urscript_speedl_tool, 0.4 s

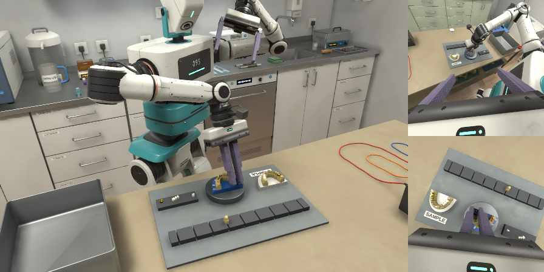R 75 531 732, 19 93 -30, -85 0 -52, 15. L 102 247 1097, -23 68 -70, -95 -31 1, 128. Camera 594, -2 46 89, 100 4 0

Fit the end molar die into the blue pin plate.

speedl(in_tool([0.000, 0.000, -0.001, 0.00, 0.00, 0.00]), a=5) # right
rq_move(196) # right
speedl(in_tool([0.000, 0.000, 0.000, 0.00, 0.00, 0.00]), a=5) # left
rq_move(0) # left
